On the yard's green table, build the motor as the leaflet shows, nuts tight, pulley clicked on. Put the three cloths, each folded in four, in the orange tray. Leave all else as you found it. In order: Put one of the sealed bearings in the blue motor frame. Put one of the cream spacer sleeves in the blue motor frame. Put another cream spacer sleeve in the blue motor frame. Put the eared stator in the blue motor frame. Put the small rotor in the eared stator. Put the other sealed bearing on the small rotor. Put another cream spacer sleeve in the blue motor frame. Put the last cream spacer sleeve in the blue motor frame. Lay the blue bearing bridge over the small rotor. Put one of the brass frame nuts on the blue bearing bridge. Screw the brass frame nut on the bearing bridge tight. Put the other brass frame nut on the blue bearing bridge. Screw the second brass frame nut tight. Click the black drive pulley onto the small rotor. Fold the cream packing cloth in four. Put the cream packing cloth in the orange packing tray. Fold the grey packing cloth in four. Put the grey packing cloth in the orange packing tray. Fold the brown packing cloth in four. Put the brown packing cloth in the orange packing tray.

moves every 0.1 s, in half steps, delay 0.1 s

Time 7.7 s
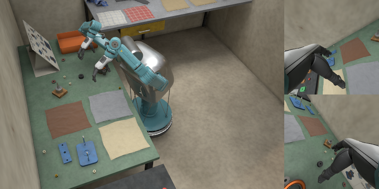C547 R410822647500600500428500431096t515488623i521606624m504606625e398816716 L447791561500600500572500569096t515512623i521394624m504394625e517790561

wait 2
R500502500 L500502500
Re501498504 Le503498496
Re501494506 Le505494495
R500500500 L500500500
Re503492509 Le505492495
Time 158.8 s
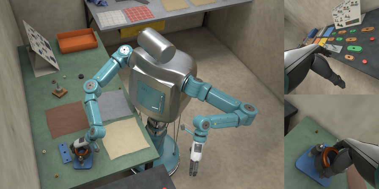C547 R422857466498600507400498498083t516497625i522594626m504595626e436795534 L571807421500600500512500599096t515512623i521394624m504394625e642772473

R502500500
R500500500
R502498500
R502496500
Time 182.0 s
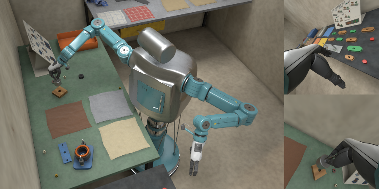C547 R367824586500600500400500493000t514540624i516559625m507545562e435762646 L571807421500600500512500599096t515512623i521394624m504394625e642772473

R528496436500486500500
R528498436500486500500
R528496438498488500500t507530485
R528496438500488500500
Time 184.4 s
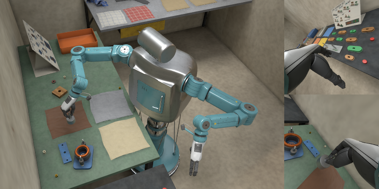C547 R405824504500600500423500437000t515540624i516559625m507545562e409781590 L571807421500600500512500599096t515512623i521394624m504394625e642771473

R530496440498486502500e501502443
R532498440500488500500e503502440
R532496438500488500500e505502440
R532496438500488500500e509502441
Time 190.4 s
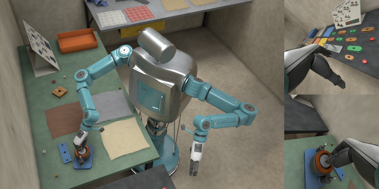C547 R423851467498600499432498426000t515540624i516559625m507545562e419796556 L572807421500600500512500599096t515512623i521394624m504394625e642772473

R500496500
hold
hold
hold
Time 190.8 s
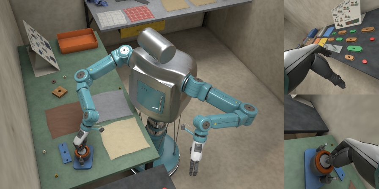C547 R423851467498600499432498426000t515540624i516559625m507545562e419796556 L571807421500600500512500599096t515512623i521394624m504394625e642772473

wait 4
R500494500
hold
hold
R500496502
hold
R500498500
hold
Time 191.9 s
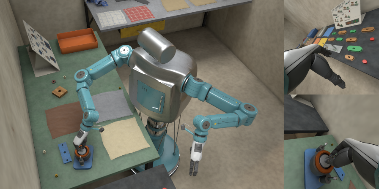C547 R423851467498600499432498426000t515540624i516559625m507545562e419796557 L571807421500600500512500599096t515512623i521394624m504394625e642772473

R500500500
R500502500
R502504500
R500496500
hold
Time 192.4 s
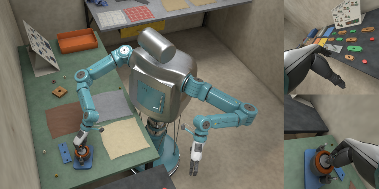C547 R423851467498600499432498426000t515540624i516559625m507545562e419796556 L572807421500600500512500599096t515512623i521394624m504394625e642772473

hold
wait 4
R502498500
R502500500
hold
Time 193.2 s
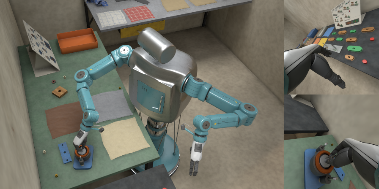C547 R422851467498600499432498426000t515540624i516559625m507545562e419796556 L572807421500600500512500599096t515512623i521394624m504394625e642772473

R500502500
hold
hold
R502498502
hold
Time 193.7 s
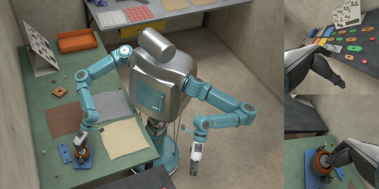C547 R423851467498600499432498426000t515540624i516559625m507545562e419796556 L572807421500600500512500599096t515512623i521394624m504394625e642772473

R500498498
R497496495
R496494497
R498494500
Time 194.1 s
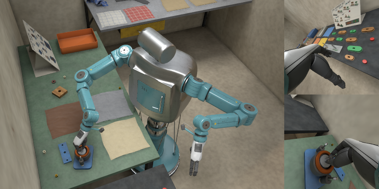C547 R422851467498600499432498426000t515540624i516559625m507545562e420796556 L572807421500600500512500599096t515512623i521394624m504394625e642772473

R499492504
R501494504
R500496502
R500500500
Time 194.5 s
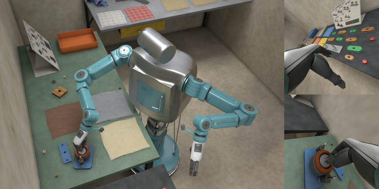C547 R422851467498600499432498426000t515540624i516559625m507545562e419796557 L571807421500600500512500599096t515512623i521394624m504394625e642772473

R500502500
R502504500
R500506500
R500504500
R504500503
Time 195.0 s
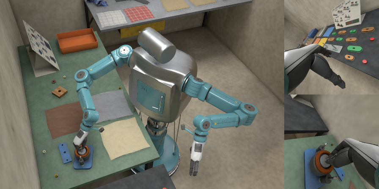C547 R422851467498600499432498426000t515540624i516559625m507545562e419797557 L572807421500600500512500599096t515512623i521394624m504394625e642772473

R502500502
hold
R498500500
hold
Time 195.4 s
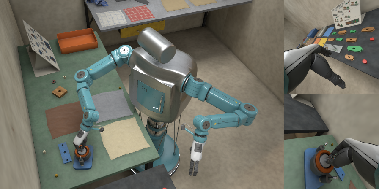C547 R423851467498600499432498426000t515540624i516559625m507545562e419797557 L572807421500600500512500599096t515512623i521394624m504394625e642772473

hold
R502498500
R504496499
R500496498
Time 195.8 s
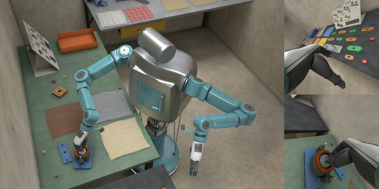C547 R423851468498600499432498426000t515540624i516559625m507545562e419797557 L572807421500600500512500599096t515512623i521394624m504394625e642772473

R500498498
R500500498
hold
R500502500
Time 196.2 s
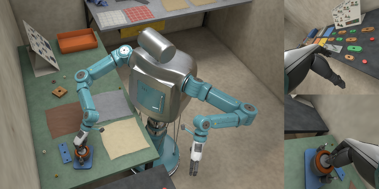C547 R423851467498600499432498426000t515540624i516559625m507545562e420797556 L572807421500600500512500599096t515512623i521394624m504394625e642772473

R502500500
R500498498
hold
hold
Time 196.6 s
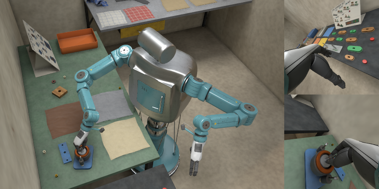C547 R423851467498600499432498426000t515540624i516559625m507545562e420797556 L572807421500600500512500599096t515512623i521394624m504394625e642772473

R500500500
hold
R500502500
R500500500
R498498498
Rt504529486i506471486
hold
R500500500
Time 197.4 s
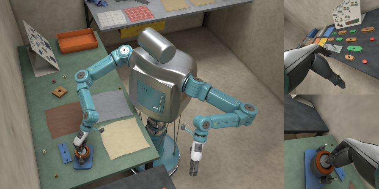C547 R423851467498600499432498426000t515540624i516559625m507545562e420797556 L572807421500600500512500599096t515512623i521394624m504394625e642772473

R500502500
hold
R498500500
R498498500
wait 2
R500500502
R500502502
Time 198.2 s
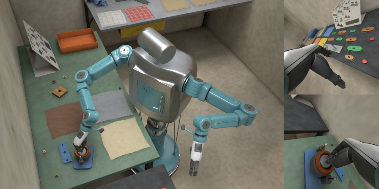C547 R423851467498600499432498426000t515540624i516559625m507545562e420797556 L572807421500600500512500599096t515512623i521394624m504394625e642772473

R498500500
R498498500
R500498502
hold
R500500502
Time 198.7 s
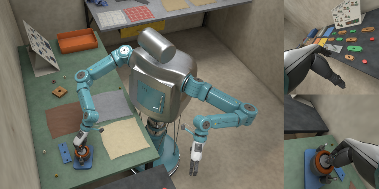C547 R422851467498600499432498426000t515540624i516559625m507545562e420797556 L572807421500600500512500599096t515512623i521394624m504394625e642772473

R500502500
hold
R498500500
R500498502
hold
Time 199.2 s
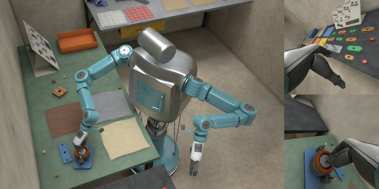C547 R422851467498600499432498426000t515540624i516559625m507545562e420797557 L572807421500600500512500599096t515512623i521394624m504394625e642772473

R500500502
hold
R500502500
hold
R500500502
R500498502
R500498500
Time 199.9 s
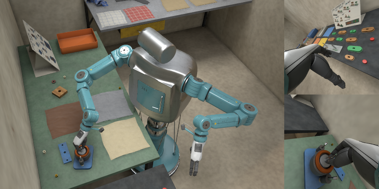C547 R422851467498600499432498426000t515540624i516559625m507545562e419797557 L572807421500600500512500599096t515512623i521394624m504394625e642772473

R500500500
hold
R500502500
hold
R502498500
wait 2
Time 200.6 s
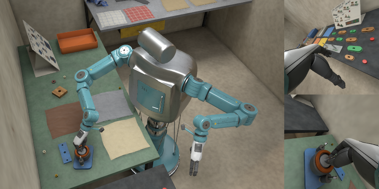C547 R422851468498600499432498426000t515540624i516559625m507545562e419797557 L572807421500600500512500599096t515512623i521394624m504394625e642772473

R500500500
hold
R500502500
R502500502
R504498501
R502498498
R500500498
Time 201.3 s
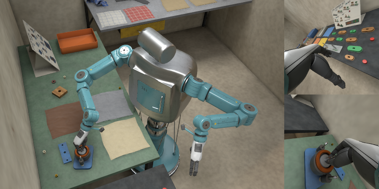C547 R423851468498600499432498426000t515540624i516559625m507545562e419797557 L572807421500600500512500599096t515512623i521394624m504394625e642772473

hold
R500502500
hold
R502500500
R502498500
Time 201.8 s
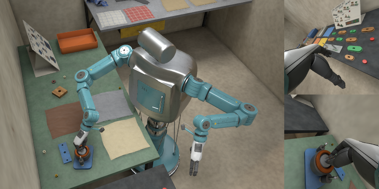C547 R423851467498600499432498426000t515540624i516559625m507545562e420797557 L572807421500600500512500599096t515512623i521394624m504394625e642772473

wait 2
R500500500
hold
R502500500
R503498496
hold
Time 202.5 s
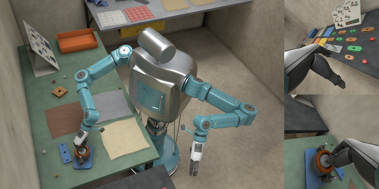C547 R423851467498600499432498426000t515540624i516559625m507545562e420797557 L572807421500600500512500599096t515512623i521394624m504394625e642772473

R502496498
R501494496
hold
R498494498
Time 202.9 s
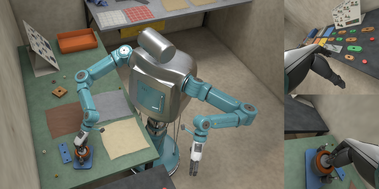C547 R423851467498600499432498426000t515540624i516559625m507545562e420797556 L571807421500600500512500599096t515512623i521394624m504394625e642772473

R496492497
R496494497
R498496498
R500500498
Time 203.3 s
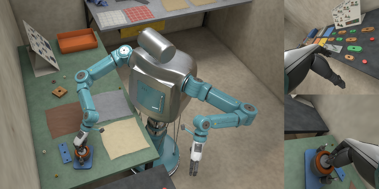C547 R423851467499600499432498426000t515540624i516559625m507545562e420797556 L571807421500600500512500599096t515512623i521394624m504394625e642772473

R500502498
R500504500
R500506500
R500508502
R500506502
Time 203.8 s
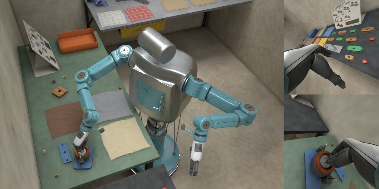C547 R423852466498600499432498426000t515540624i516559625m507545562e420797556 L572807422500600500512500599096t515512623i521394624m504394625e642772473

hold
hold
R501504504
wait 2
R500504502
R498502502
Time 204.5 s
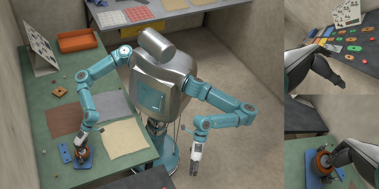C547 R423852467498600499432498426000t515540624i516559625m507545562e420797556 L572807421500600500512500599096t515512623i521394624m504394625e642772473

R498500500
hold
R500500500
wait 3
R496496499
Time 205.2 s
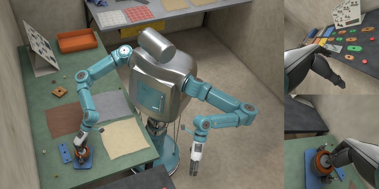C547 R423852467498600499432498426000t515540624i516559625m507545562e420797556 L572807421500600500512500599096t515512623i521394624m504394625e642772473

hold
R496496497
R496494499
hold
R498496500
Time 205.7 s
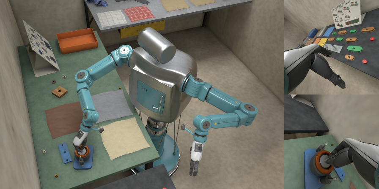C547 R422851467499600499432499426000t515540624i516559625m507545562e420797556 L572807421500600500512500599096t515512623i521394624m504394625e642772473

R498498500
R498500500
R498502500
hold
R500504500
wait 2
R500502502
Rt506529485
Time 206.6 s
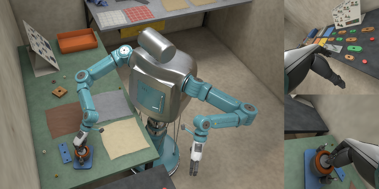C547 R422852467498600499432498426000t515540624i516559625m507545562e420798556 L572807421500600500512500599096t515512623i521394624m504394625e642772473

R500500502
R498498502
R498498502
hold
hold
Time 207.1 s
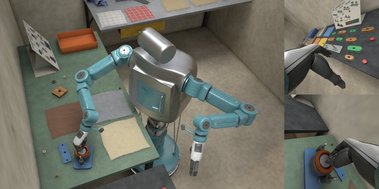C547 R422852467498600499432498426000t515540624i516559625m507545562e420797557 L572807421500600500512500599096t515512623i521394624m504394625e642772473

R500500500
hold
R498500502
R500498502
hold
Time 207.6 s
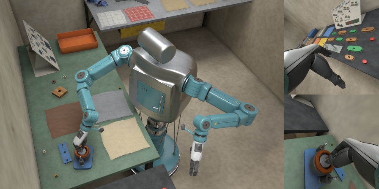C547 R422852467498600499432498426000t516540624i516559625m507545562e420798557 L572807421500600500512500599096t515512623i521394624m504394625e642772473

R502500500
hold
R502502500
R500502500
R502500502
R502498502
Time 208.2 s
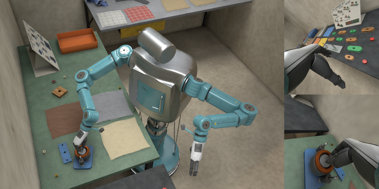C547 R422852467498600499432498426000t515540624i516559625m507545562e420798557 L572807421500600500512500599096t515512623i521394624m504394625e642772473

hold
R502500500
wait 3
R502498500
hold
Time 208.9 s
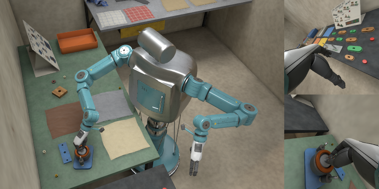C547 R423852468498600499432498426000t515540624i516559625m507545562e420798557 L572807421500600500512500599096t515512623i521394624m504394625e642772473

hold
R500500500t504529486i506471485
hold
R500502500
hold
R502498500
hold
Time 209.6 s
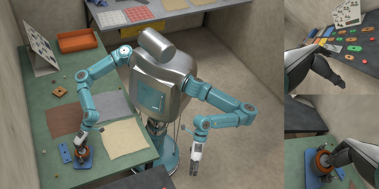C547 R423852468498600499432498426000t515540624i516559625m507545562e420798557 L572807421500600500512500599096t515512623i521394624m504394625e642772473

hold
hold
hold
R500500498
hold
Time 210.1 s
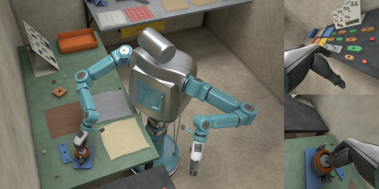C547 R423852468498600499432498426000t515540624i516559625m507545562e420798557 L572807421500600500512500599096t515512623i521394624m504394625e642772473

hold
hold
R500502500
hold
hold
hold
R500502500
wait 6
R500500500
hold
hold
hold
hold
hold
R500502500
R498506498
R498510498
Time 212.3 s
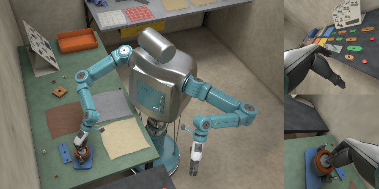C547 R423852467498600499432498426000t515540624i516559625m507545562e420798557 L572807421500600500512500599096t515512623i521394624m504394625e642772473

R500510500
R500512502
hold
R500514502
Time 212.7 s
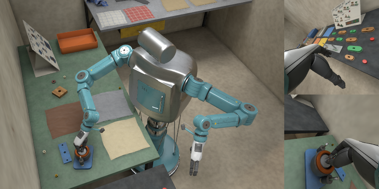C547 R423852467498600498432497426000t515540624i516559625m507545562e420798556 L572807422500600500512500599096t515512623i521394624m504394625e642772473

hold
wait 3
R497514504
hold
hold
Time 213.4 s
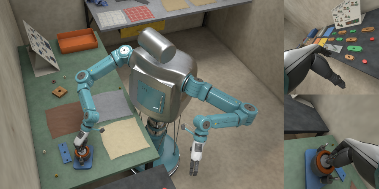C547 R423852467498600498432497426000t515540624i516559625m507545562e420798557 L572807422500600500512500599096t515512623i521394624m504394625e642772473

R500514502
hold
hold
hold
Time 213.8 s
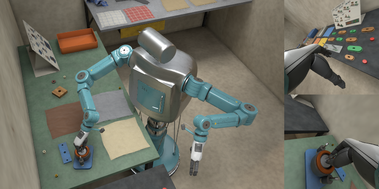C547 R423852467498600498432497426000t515540624i516559625m507545562e420798556 L572807422500600500512500599096t515512623i521394624m504394625e642772473

hold
hold
hold
R497516504
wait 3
R500514502502502500500
R500510502502506500500
R500510502502510500500
R498508502502516500500
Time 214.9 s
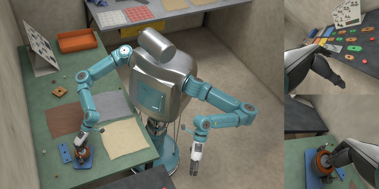C547 R423852467498600498431497428000t515540624i516559625m507545562e420798556 L572807422500600500512500599096t515512623i521394624m504394625e642772473

R497508504502522498500
R500508502500524498500
R500508502500520500500t507529486
R500506502500512500500
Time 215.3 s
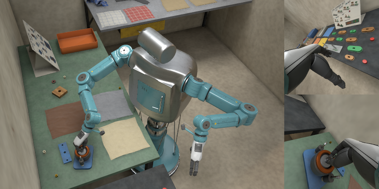C547 R423852467498600499421498439000t513540624i516559625m507545562e423800553 L572807421500600500512500599096t515512623i521394624m504394625e642772473

hold
R499508504502500500500
R501508504502494500500
R502508502502490500500
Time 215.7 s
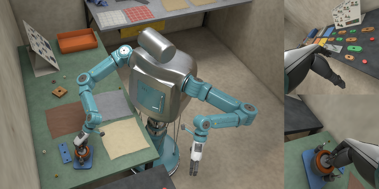C547 R423852467498600499419498441000t513540624i516559625m507545562e423800553 L572807422500600500512500599096t515512623i521394624m504394625e642772473

R500508500500486500500
R500508500500484500500
R500506502502482500500
R500508500502480498500
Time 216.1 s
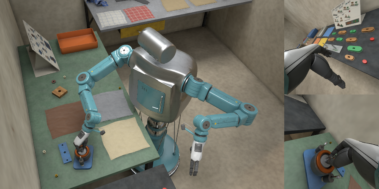C547 R423852467498600499426497433000t514540624i516559625m507545562e421799555 L572806422500600500512500599096t515512623i521394624m504394625e642772473

R498508500500478498500
R498506502500478500500
R498506502500478500500
R498508502500480500500
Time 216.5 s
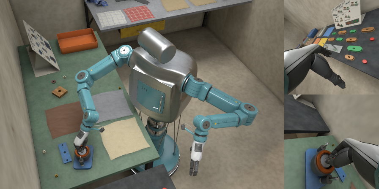C547 R423852467498600498437497422000t516540624i516559625m507545562e419799558 L572807422500600500512500599096t515512623i521394624m504394625e642772473

R498508502500482500500
R498506502502486500500
R497506504502490500500
R499508504500492500500
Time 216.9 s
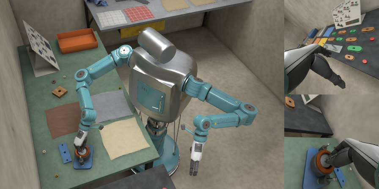C547 R423852467498600498447498415000t518540624i516559625m507545562e418798560 L572807422500600500512500599096t515512623i521394624m504394625e642772473

R499508504500498500500
hold
R502506500502510498500
R502508500502520498500
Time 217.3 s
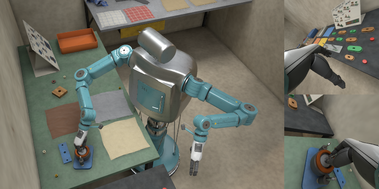C547 R423852467498600498448497415000t518540624i516559625m507545562e418798560 L572807422500600500512500599096t515512623i521394624m504394625e642772473

R502508500500524500500
R500506500500522500500
R500506500500516500500
R498508500502512500500
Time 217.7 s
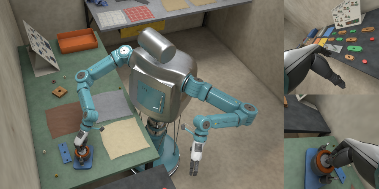C547 R423852467498600498436498423000t516540624i516559625m507545562e420799558 L572807422500600500512500599096t515512623i521394624m504394625e642772473

hold
hold
hold
R500506502
hold
